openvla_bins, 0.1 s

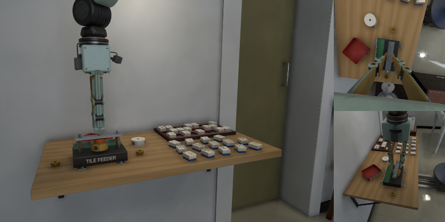R -225 35 801, 0 98 18, 37 17 -92, 38. Camera 312, 0 -98 -18

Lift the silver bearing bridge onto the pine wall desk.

128 132 129 128 128 128 56
